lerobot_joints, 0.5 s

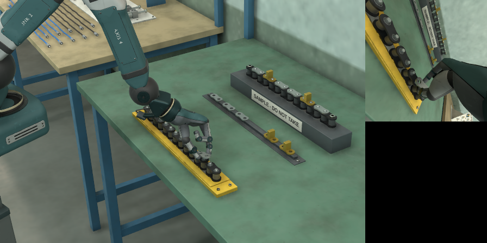R joints 45 38 126 -30 -42, 413 -371 71, -10 -47 -88, 97 -22 1, 9, tips 15 30 124, 15 64 126, 7 44 63. Torso joints 743. Base. Camera -571 -1299 950, 61 62 -50, 69 -72 -5
{"j1.pos": 45.2, "j2.pos": 37.8, "j3.pos": 126.5, "j4.pos": -30.0, "j5.pos": -42.0, "grip.pos": 10, "thumb_x.pos": 15.2, "thumb_y.pos": 29.7, "thumb_z.pos": 124.4, "index_x.pos": 15.4, "index_y.pos": 64.0, "index_z.pos": 125.8, "middle_x.pos": 6.8, "middle_y.pos": 43.9, "middle_z.pos": 62.8, "t1.pos": 743.0, "forward.pos": 0.0, "left.pos": 0.0, "turn_left.pos": 0.0}

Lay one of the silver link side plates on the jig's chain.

{"j1.pos": 45.5, "j2.pos": 40.3, "j3.pos": 124.5, "j4.pos": -30.8, "j5.pos": -40.8, "grip.pos": 0, "thumb_x.pos": 16.1, "thumb_y.pos": 38.2, "thumb_z.pos": 122.3, "index_x.pos": 16.6, "index_y.pos": 55.1, "index_z.pos": 123.5, "middle_x.pos": 6.7, "middle_y.pos": 44.0, "middle_z.pos": 62.7, "t1.pos": 742.9, "forward.pos": -0.1, "left.pos": 0.0, "turn_left.pos": 0.0}
